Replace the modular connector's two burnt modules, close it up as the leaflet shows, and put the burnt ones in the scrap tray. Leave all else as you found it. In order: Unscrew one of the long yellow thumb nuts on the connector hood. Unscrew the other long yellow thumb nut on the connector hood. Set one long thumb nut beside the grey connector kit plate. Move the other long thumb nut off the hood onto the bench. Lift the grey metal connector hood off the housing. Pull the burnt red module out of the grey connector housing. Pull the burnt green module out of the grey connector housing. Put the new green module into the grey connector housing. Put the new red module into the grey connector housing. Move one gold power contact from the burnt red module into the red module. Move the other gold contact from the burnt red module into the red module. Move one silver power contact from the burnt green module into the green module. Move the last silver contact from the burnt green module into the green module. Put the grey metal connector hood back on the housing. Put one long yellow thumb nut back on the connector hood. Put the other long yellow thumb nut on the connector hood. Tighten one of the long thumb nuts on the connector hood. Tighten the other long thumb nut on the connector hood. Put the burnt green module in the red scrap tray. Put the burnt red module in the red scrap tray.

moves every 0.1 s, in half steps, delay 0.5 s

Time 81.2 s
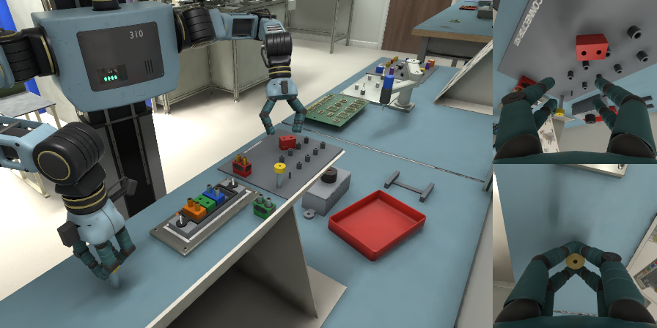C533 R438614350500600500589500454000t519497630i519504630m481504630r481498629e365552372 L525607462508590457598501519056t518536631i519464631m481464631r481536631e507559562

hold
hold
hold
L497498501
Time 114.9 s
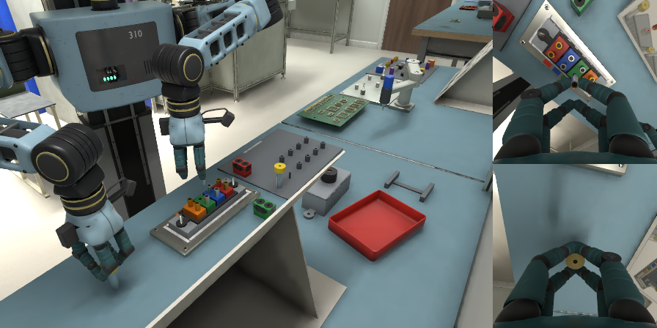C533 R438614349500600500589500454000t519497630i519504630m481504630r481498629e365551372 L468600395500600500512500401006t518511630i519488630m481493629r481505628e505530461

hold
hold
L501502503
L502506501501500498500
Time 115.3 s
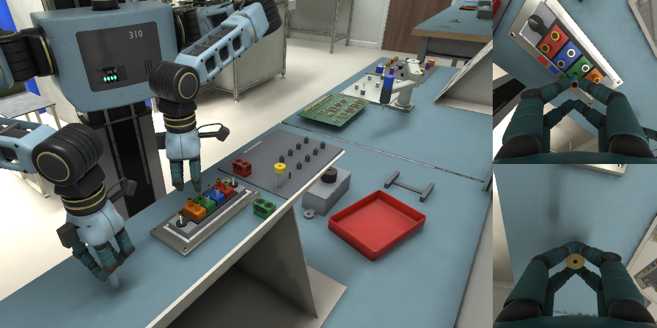C533 R438614349500600500589500454000t519497630i519504630m481504630r481498629e365551372 L466606395500600500512500401006t518511630i519488630m481493629r481505628e505533460

L502508501
L501510503
L501510503
L501512503
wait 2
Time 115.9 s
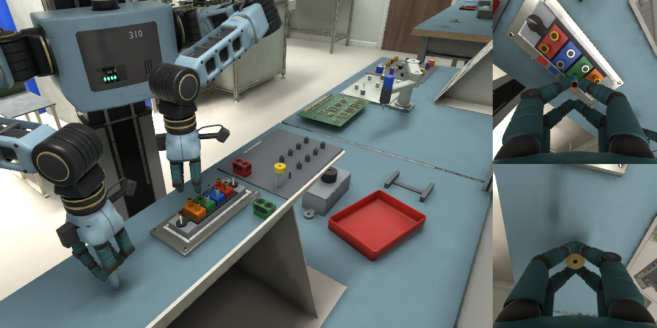C533 R438614349500600500589500454000t519497630i519504630m481504630r481498629e365551372 L467607395501600501512500401006t518511630i519488630m481493629r481505628e504533459

hold
hold
L501506503
L501514503
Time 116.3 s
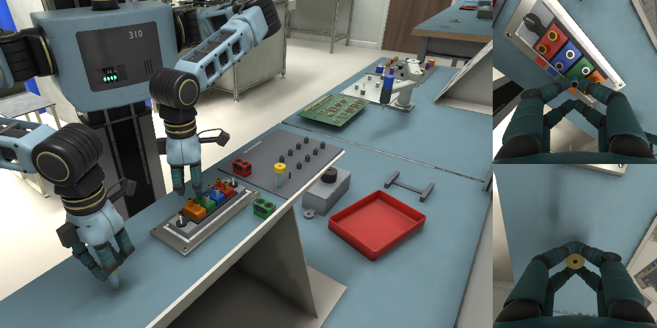C533 R438614349500600500589500454000t519497630i519504630m481504630r481498629e365551372 L467609395501600501512501401006t518511630i519488630m481493629r481505628e504534459

L501516503
L501514503t500493497i500512495m500507497r500493497
Lt500498499i500504498m500502499r500498499
Lt500501500i500499500m500499500r500501500
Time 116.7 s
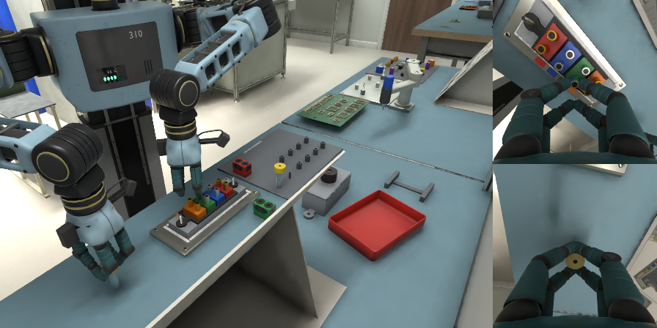C533 R438614349500600500589500454000t519497630i519504630m481504630r481498629e365551372 L467609395501600501512500401006t518511630i519488630m481493629r481505628e504534459

Lt500503500i500497500m500497500r500503500
Lt500503500i500497500m500497500r500503500
hold
Li500499500m500497501r500504501
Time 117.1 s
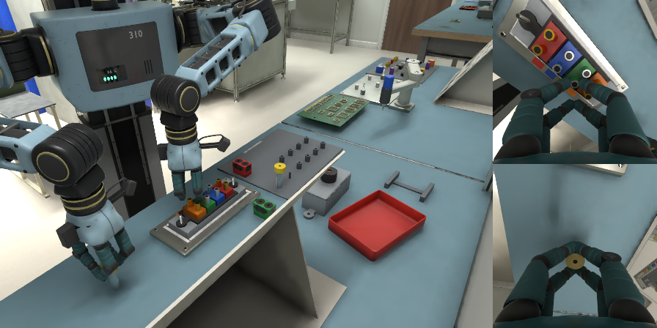C533 R438614349500600500589500454000t519497630i519504630m481504630r481498629e365551372 L467612395501600501512500401007t518511630i519488630m481493629r481505628e504536458

Lt500501500i500499500m500496501r500506501
Lt500501501m500495502r500506502
L501488503r500505501
L501474503t500501500m500497501r500503501
L502452504t500501500r500502501
L507436504500498500500t500506500i500494501m500493501r500507501
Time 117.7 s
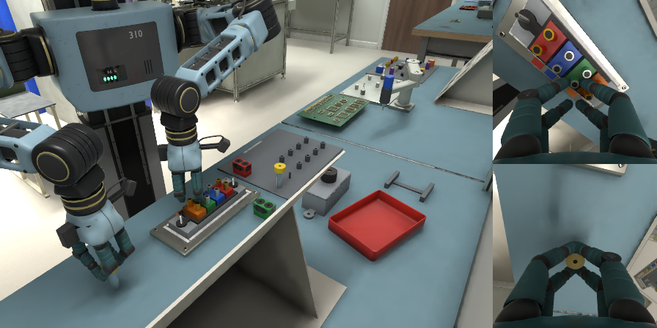C533 R438614349500600500589500454000t519497630i519504630m481504630r481498629e365551372 L467612395501600501512500401014t518515630i519485631m481489629r481510629e504536458

L526440508500492500500t500518500i500482500m500482500r500518500
L550454515500484500500t500528500i500471500m500471500r500529500
L588474520500474500500t500525500i500474500m500474500r500526500e537484542
L619488527500466500500
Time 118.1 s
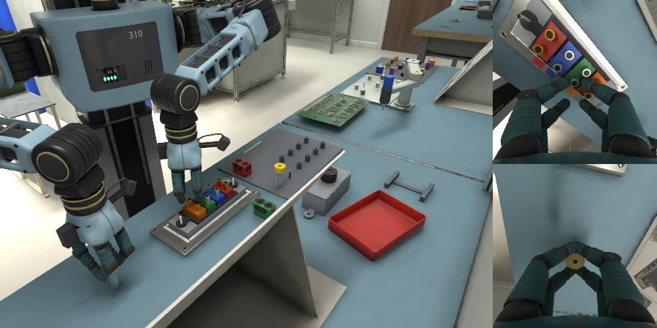C533 R438614349500600500589500454000t519497630i519504630m481504630r481498629e365551372 L467608395501600501512500401016t518516631i519484631m481484631r481515631e504534459

L641496530500458500500
L652500532500456500500
L655500534500454500500
L655500534500454500500
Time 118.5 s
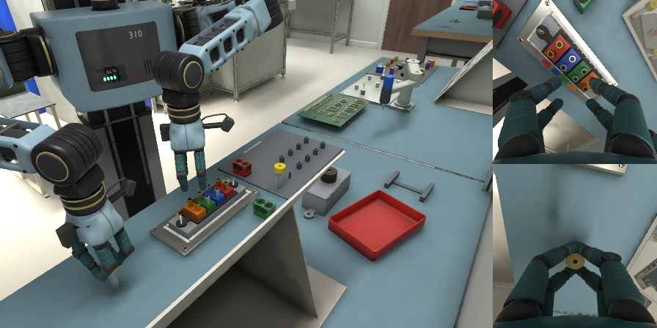C533 R438614349500600500589500454000t519497630i519504630m481504630r481498629e365551372 L472599396501600500518500402059t518538632i519464632m481464632r481536632e509530464

L655500534501454498500
L654500533501456498500
L645506532501458498500
L631516530498462499500
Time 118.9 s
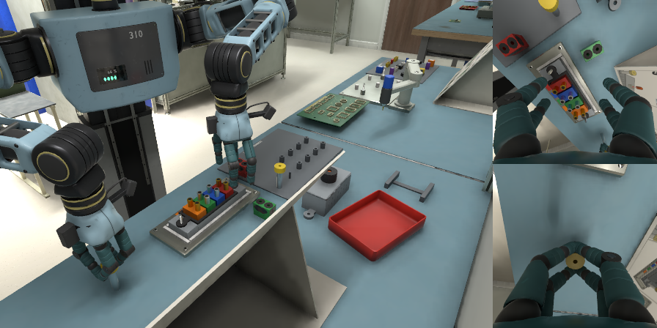C533 R438614349500600500589500454000t519497630i519504630m481504630r481498629e365551372 L501599402500600500545500411080t518548631i519452631m481452632r481547631e518530476

L601536522499470497500e504520501
L569552515499478497500
L535554509
L514542504
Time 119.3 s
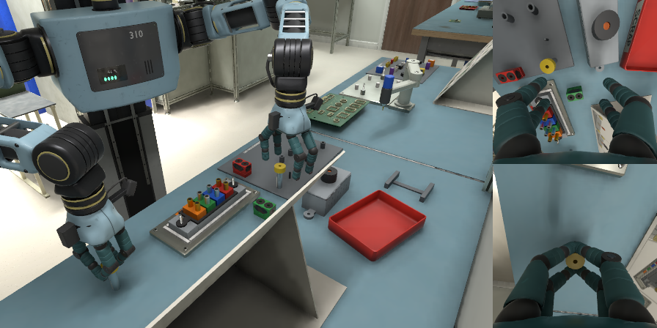C533 R438614349500600500589500454000t519497630i519504630m481504630r481498629e365551372 L529599408499600500568501427080t518548631i519452631m481452631r481548631e523533484

L501524503
hold
hold
hold
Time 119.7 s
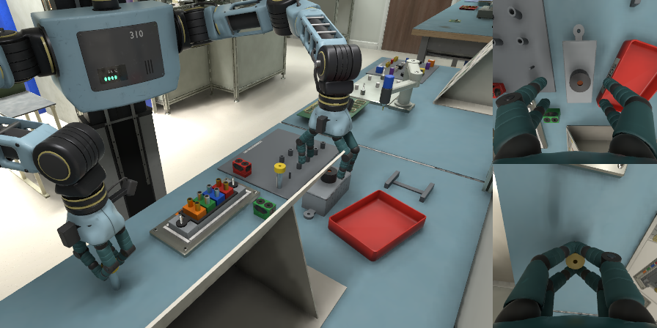C533 R438614350500600500589500454000t519498630i519504630m481504630r481498629e365551372 L543606411499600500578501438080t518548631i519452631m481452631r481548631e524537484

hold
hold
L497498501
hold
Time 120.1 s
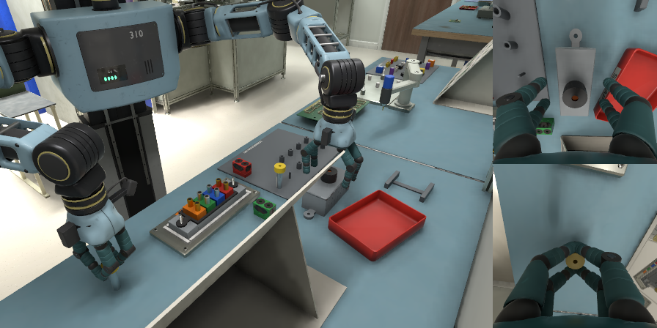C533 R438614349500600500589500454000t519497630i519504630m481504630r481498629e365551372 L544610411500600500579500438080t518548631i519452631m481452631r481548631e524538484

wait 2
L497514501
L497526501
L497536501
L499534502500502500500t500495500i500505500m500505500r500495500
L498530503t500489500i500511500m500511500r500489500
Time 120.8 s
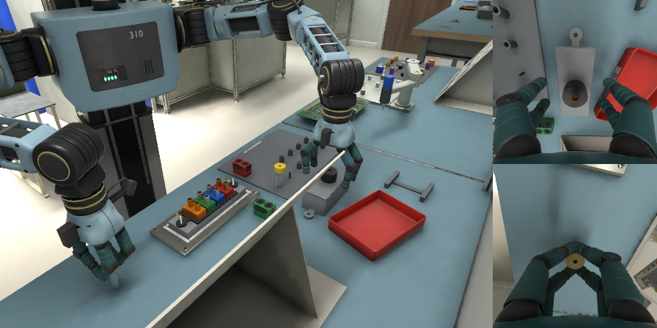C533 R438614349500600500589500454000t519497630i519504630m481504630r481498629e365551372 L544610411500600500579500438080t518548631i519452631m481452631r481548631e524538484

L498522503t500489500i500511500r500489500
Lt500489500i500511500m500511500r500489500
L499504502500498500500t500497499i500505499m500505499r500495499
Lt500490498i500516497m500516497r500484497
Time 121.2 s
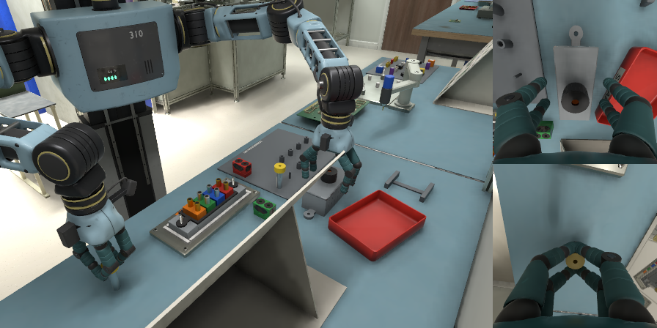C533 R438614349500600500589500454000t519497630i519504630m481504630r481498629e365551372 L544616411500600500578500438078t518547631i519453631m481453631r481547631e524541483

L498500503500500500500t500482496i500527493m500527493r500472493
Lt500478495i500532491m500532491r500467491
L498496503
L498486503t500480495i500530491m500530491r500469491
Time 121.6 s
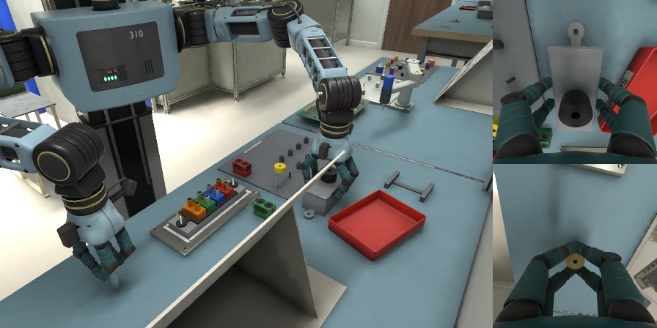C533 R438614349500600500589500454000t519497630i519504630m481504630r481498629e365551372 L544618411500600500578500438056t518536631i519464631m481464632r481536631e524542482

L499472502t500481496i500528492m500528492r500471492
L499446502t500482497i500527493m500527493r500472493
L496424502t500483497i500526493m500526493r500473493
L488410499
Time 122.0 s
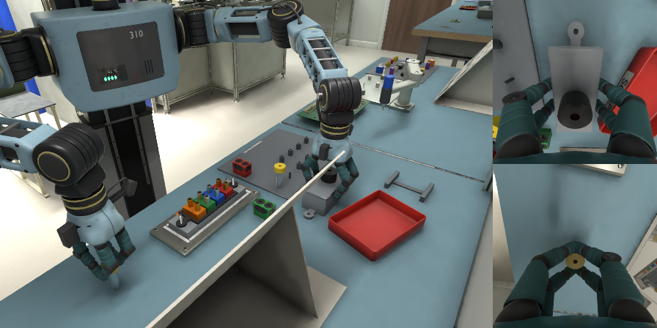C533 R438614349500600500589500454000t519497630i519504630m481504630r481498629e365551372 L544619411500600500578500438052t518534630i519467631m481467631r481534631e524543482

L475414498500498500500i500525494m500525494r500474494
L445434492
L413458485
L382478479
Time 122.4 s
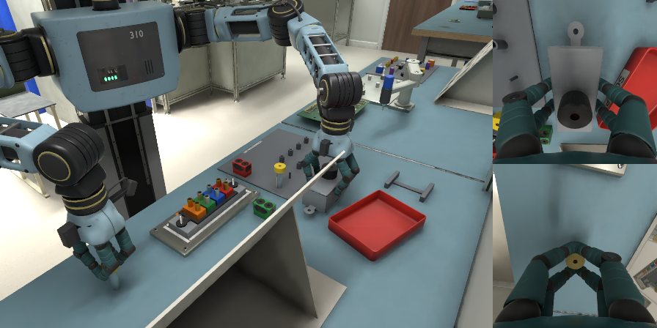C533 R438614349500600500589500454000t519497630i519504630m481504630r481498629e365551372 L544613411500600500578500438052t518534630i519466631m481466631r481534631e524539484

L360488476e478474471
L349494474
L345496473
L345498473
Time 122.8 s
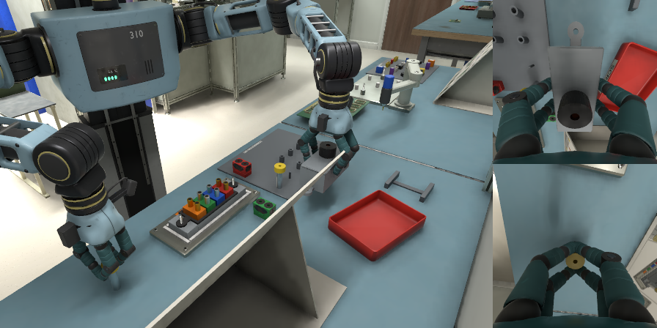C533 R438614350500600500589500454000t519497630i519504630m481504630r481498629e365551372 L538600410500600500579500438052t518534630i519466631m481466631r481534631e524533485

L346498474t500484497m500525494r500475494
L355498475i500525494
L370498478
L400502484
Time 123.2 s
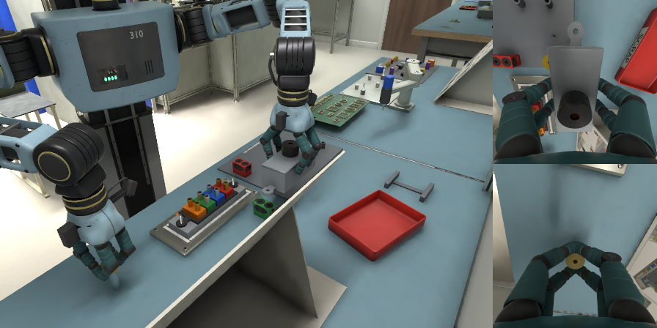C533 R438614349500600500589500454000t519497630i519504630m481504630r481498629e365551372 L514598405501600500579500438052t518534630i519466631m481466631r481534631e519529479

L433506492
L466506497
hold
hold
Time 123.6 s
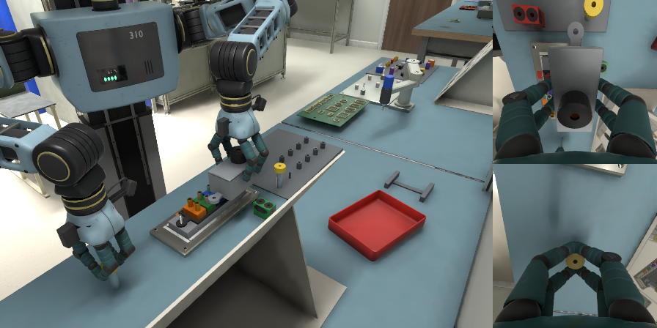C533 R438614349500600500589500454000t519497630i519504630m481504630r481498629e365551372 L484598399501600500579500438052t518534630i519466631m481466631r481534631e512527469

hold
hold
hold
hold
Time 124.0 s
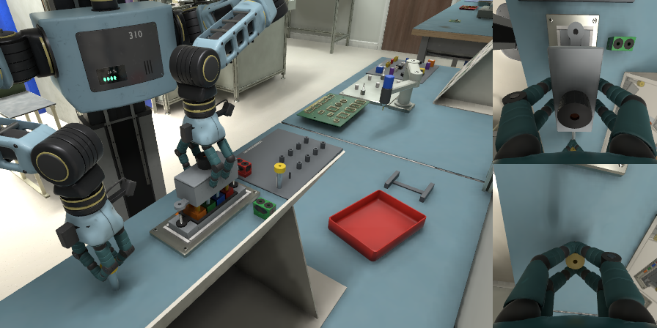C533 R438614349500600500589500454000t519497630i519504630m481504630r481498629e365551372 L476599397500600500579500438052t518534630i519466631m481466631r481534631e508527465

L502498504
hold
hold
hold
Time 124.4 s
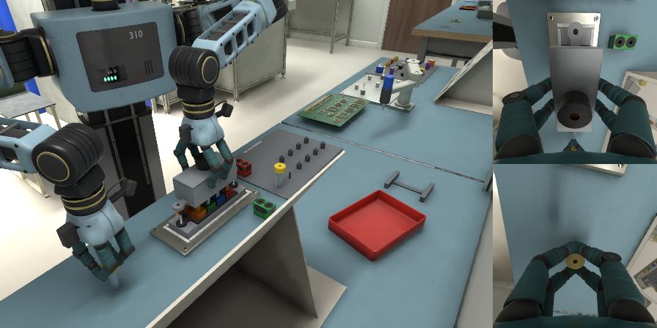C533 R438614349500600500589500454000t519497630i519504630m481504630r481498629e365551372 L476599397500600500579500438052t518534630i519466631m481466631r481534631e508528465

L501502503
L499510502
L499516502
L499518502
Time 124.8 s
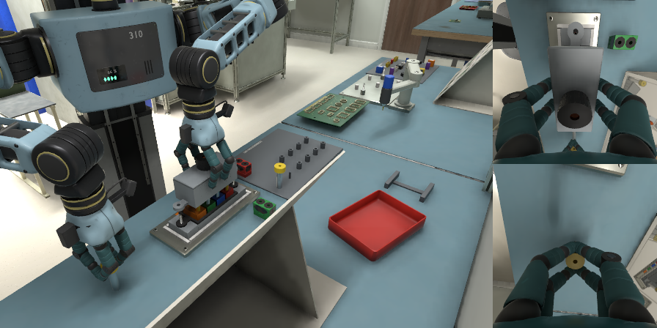C533 R438614349500600500589500454000t519497630i519504630m481504630r481498629e365551372 L476600397500600500579500438052t518534630i519466631m481466631r481534631e508528465

L501514503
L499512504
L499512504
L499512504
hold
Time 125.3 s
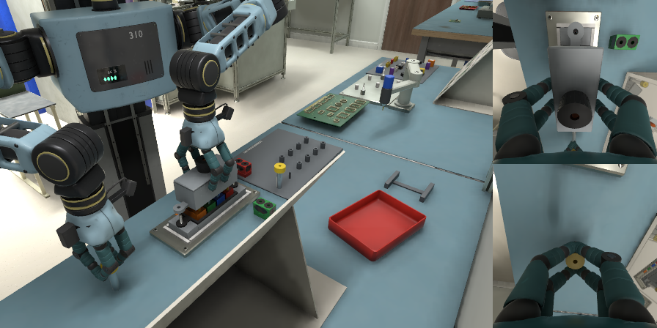C533 R438614349500600500589500454000t519497630i519504630m481504630r481498629e365551372 L476602397500600500579500438052t518534630i519466631m481466631r481534631e508529464

L501502503
hold
hold
hold
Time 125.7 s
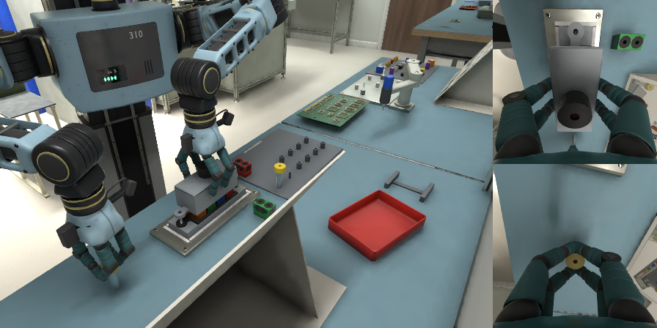C533 R438614349500600500589500454000t519497630i519504630m481504630r481498629e365551372 L476605397500600500579500438052t518534630i519466631m481466631r481534631e508530464

L499504502
L499512502
L501516503
L499514504t500488498i500519496m500519496r500481496
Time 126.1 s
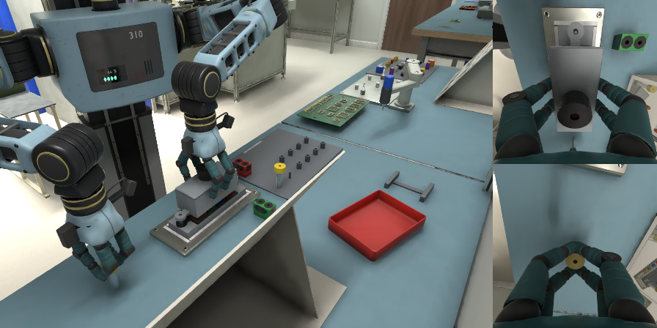C533 R438614349500600500589500454000t519497630i519504630m481504630r481498629e365551372 L476606397500600500579500438052t518534630i519466631m481466631r481534631e508530464

L499508504t500496499i500507499m500506499r500493499
Lt500501500i500499500m500499500r500501500
Lt500503500i500497500m500497500r500503500
Lt500505500i500495500m500495500r500505500
Lt500514500i500486500m500486500r500514500
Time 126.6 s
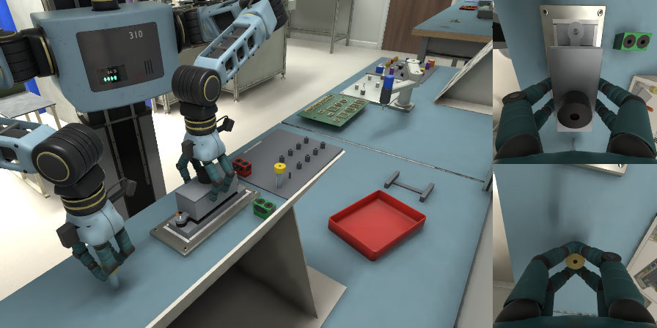C533 R438614349500600500589500454000t519497630i519504630m481504630r481498629e365551372 L476608397500600500579500438052t518534630i519466631m481466631r481534631e508532463

Lt500511500i500488500m500488500r500512500
Li500492500m500492500r500508500
Lt500501500r500502500
hold
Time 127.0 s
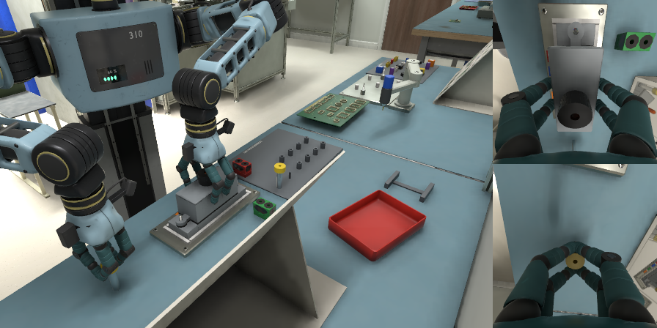C533 R438614349500600500589500454000t519497630i519504630m481504630r481498629e365551372 L476609397500600500579500438059t518538630i519463631m481463631r481537631e508532463

L501498503
L501490503
L501478503
L501460503
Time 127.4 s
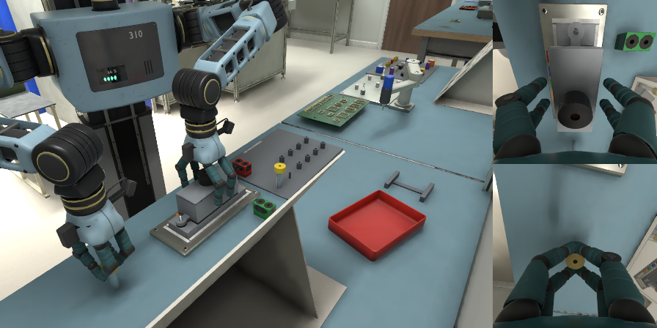C533 R438614349500600500589500454000t519497630i519504630m481504630r481498629e365551372 L476609397500600500579500438080t518548631i519452631m481452631r481548631e508532463

L501450506500498500500
L508454517500492500500
L520468535501484498500e516472530
L539484557500472500500
L558494575500462500500
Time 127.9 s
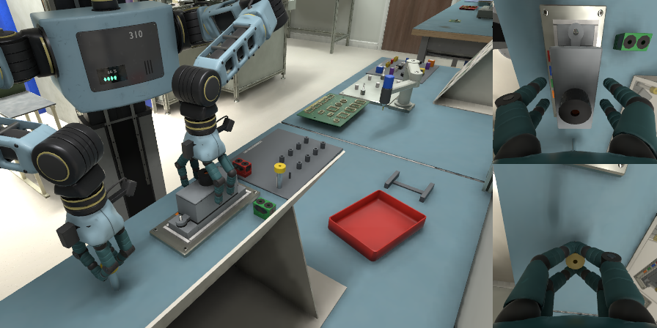C533 R438614349500600500589500454000t519497630i519504630m481504630r481498629e365551372 L476606397500600500579500438080t518548631i519452631m481452631r481548631e508531464

L577498583500452500500
L594500579500446500500t500493500i500506500m500506500r500494500
L606500568502442501500t500487500i500512500m500512500r500488500
L613502554503442499500t500487500i500512500m500512500r500488500
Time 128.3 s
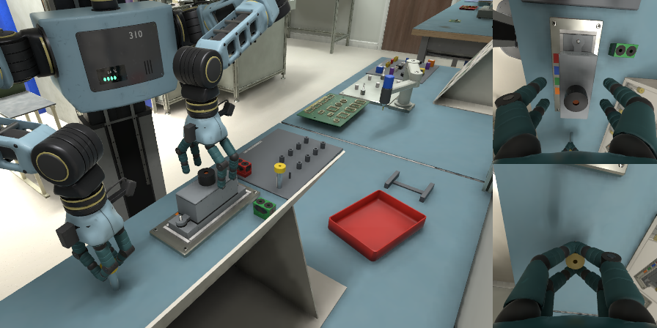C533 R438614349500600500589500454000t519497630i519504630m481504630r481498629e365551372 L479600402500600500584500446080t518548631i519452631m481452631r481548631e511526469

L613510537503446499500t500487500i500512500m500512500r500488500
L605522522501452498500t500488500i500512500m500512500r500488500
L582528511501464498500t500488500i500512500m500512500r500488500
L554528505501476498500t500490500i500512500m500512500r500488500
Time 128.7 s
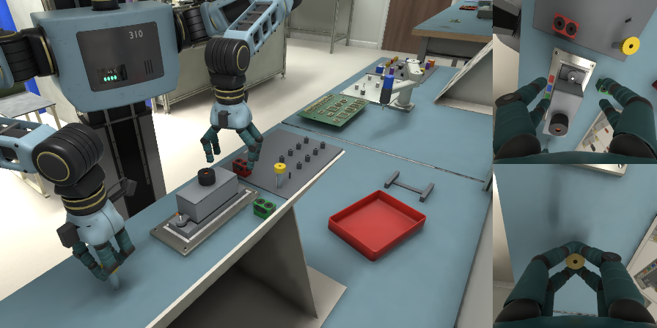C533 R438614350500600500589500454000t519497630i519504630m481504630r481498629e365551372 L497599417500600499598500479064t518539631i519459631m481459631r481541631e521524485

L529518503t500496500i500507500m500505500r500495500
Lt500497501i500505500m500506500r500494500
Lt500498500i500504499m500505499r500496499
Lt500491497i500514495m500515495r500485495
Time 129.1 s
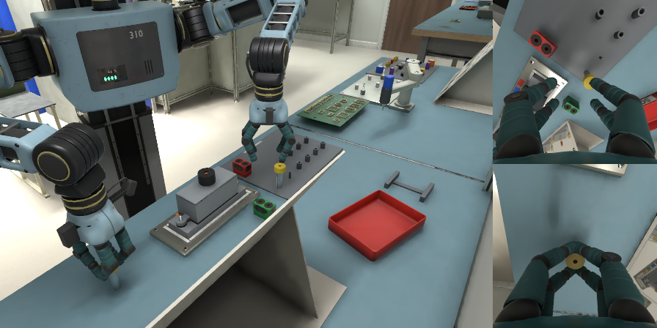C533 R438614349500600500589500454000t519497630i519504630m481504630r481498629e365551372 L514603421500600500600500506035t518524631i519473631m481473631r481527631e525527494

Lt500496498i500506498m500506498r500494498
Lt500502501i500499501m500498501r500501501
hold
L497498501
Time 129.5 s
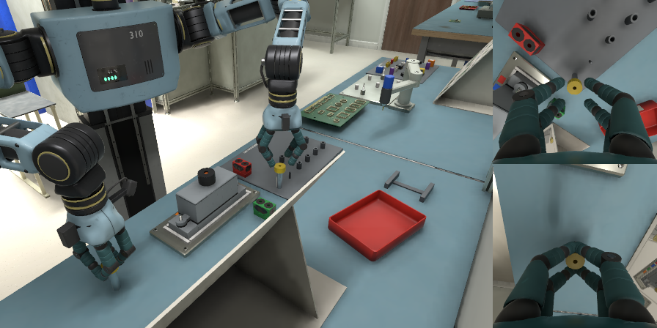C533 R438614349500600500589500454000t519497630i519504630m481504630r481498629e365551372 L517605421500600500600500510025t518520631i519479631m481479631r481521631e525528494

Li500498501
L497498501500498500500
Le496494495
Lr500501500
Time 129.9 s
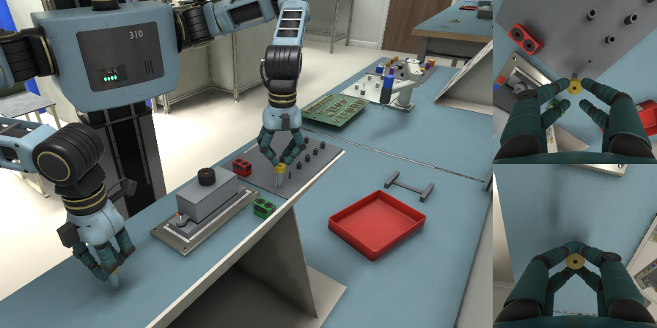C533 R438614349500600500589500454000t519497630i519504630m481504630r481498629e365551372 L517605421500600500600500510019t518518631i519483630m481483630r481517630e525528494

hold
hold
L499514502
L502528501
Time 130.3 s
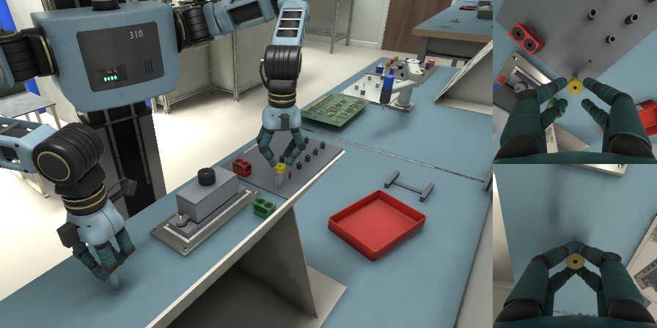C533 R438614349500600500589500454000t519497630i519504630m481504630r481498629e365551372 L517605420500600500599500510022t518519631i519481631m481481631r481518631e525528494

L502534501497502501500
L499530502t500494500i500505500m500505500r500495500
L498522503
L499514502500500500500t500494500i500505500m500505500r500495500
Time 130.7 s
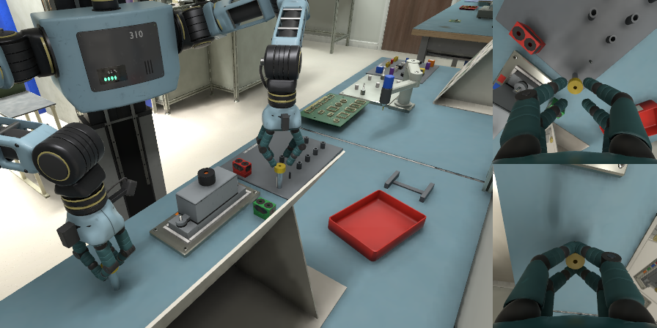C533 R438614349500600500589500454000t519497630i519504630m481504630r481498629e365551372 L517605420500600500599500511022t518519631i519481631m481481631r481519631e525528493

Lt500494500i500505500m500505500r500495500
L499502502t500494500i500505500m500505500r500495500
Lt500494500i500505500m500505500r500495500
Lt500494500i500505500m500505500r500495500
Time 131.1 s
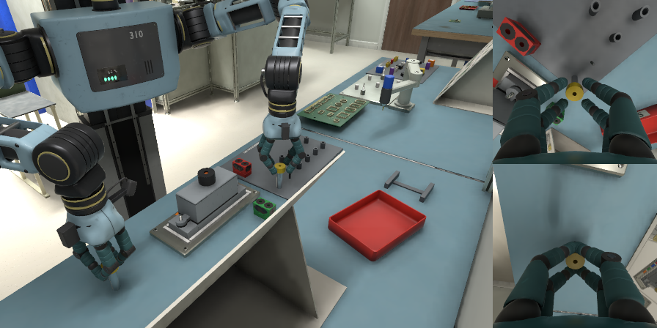C533 R438614349500600500589500454000t519497630i519504630m481504630r481498629e365551372 L517611420500600499600500510015t518515631i519484631m481484631r481516631e526530493

Li500505500m500505500r500495500
L499498502i500505500m500505500r500499500
L499488502t500496498i500505498m500504498r500496498
R499496502 L499476502t500493496i500510495m500509496r500490496
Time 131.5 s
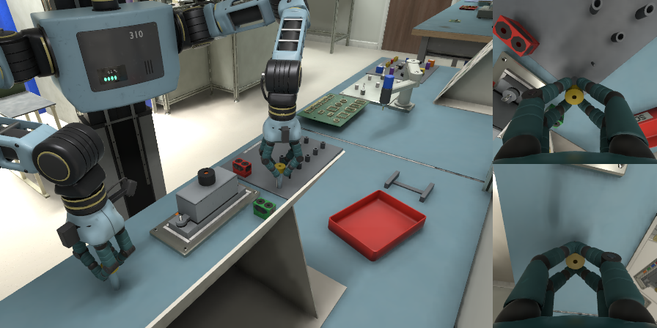C533 R438614349500600500589500454000t519497630i519504630m481504630r481498629e365551372 L517612420500600500600500510001t518507632i519490631m481490631r481510631e526530492

R499488502 L499450502t500492496i500512494m500511495r500488495
R498476503 L496430502500496500500
R498454503 L486420500500488500500r500491496
R499434504 L467426495500476500500
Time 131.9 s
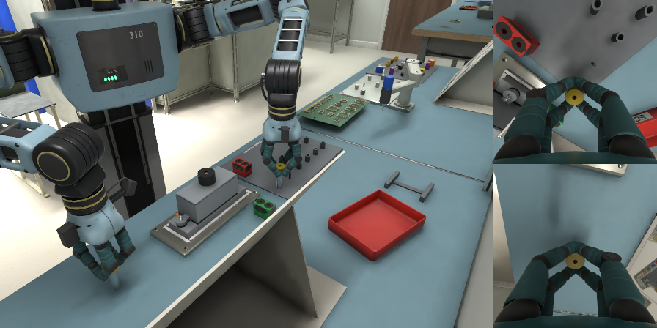C533 R438614349500600500589500454000t519498630i519504630m481504630r481498629e365551372 L517612420500600500600500510000t519506632i519492632m481492632r481509631e525530492

R507424512500496500500 L435446485500452500500
R517430526500492500500 L408470479500430500500e470462458
R537448549500484500500 L390490474500416500500
R556468571500478500500 L387504475501414503500
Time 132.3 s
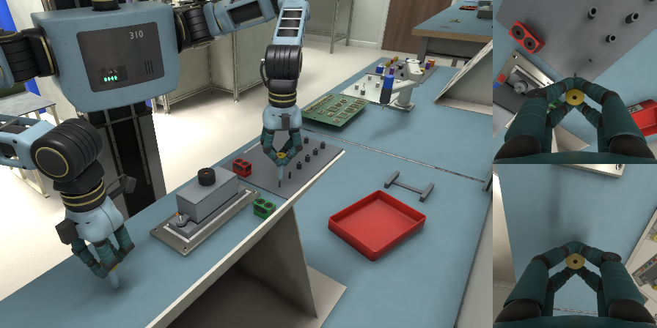C533 R438610350500600500589500454000t519497630i519504630m481504630r481498629e365550372 L516601420500600499599500512000t519505631i519493631m481494631r481506630e525527495

R574484595501472503500 L409516482501430503500
R585494607500468500500e575492507 L437522489499450502500
R584498609500468500500 L468518498499474502500
R574500598500470500500 L487510501
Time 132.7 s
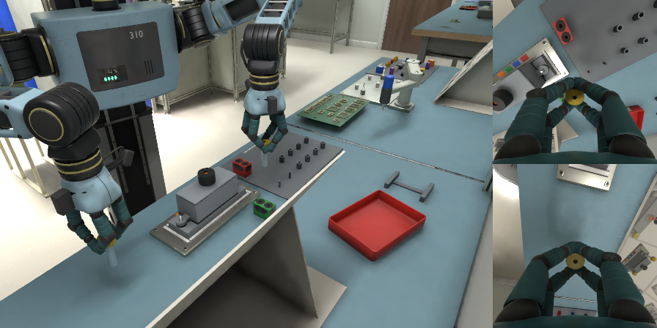C533 R442597355500600500591500459000t519498630i519504630m481504630r481498629e366546372 L499594416501600500584499554000t519505631i519493631m481494631r481506630e520520489

R555502573500478500500
R535506548501484498500
R517506526
hold
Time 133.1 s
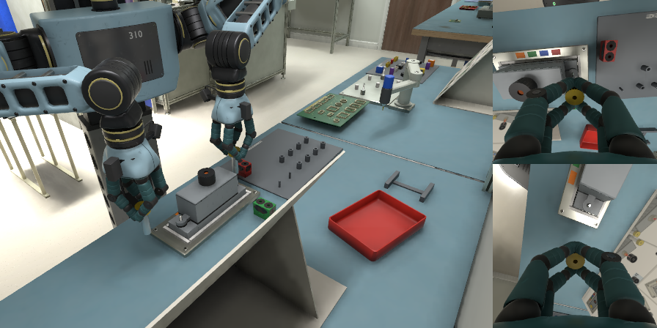C533 R457596373499600500597501478000t519498630i519504630m481504630r481498629e379544373 L489597414501600500566500576000t519505631i519493631m481494631r481506630e515518481

hold
hold
R496504502499500497500 L498502503497498501500
R496508502502500494500 L498506503
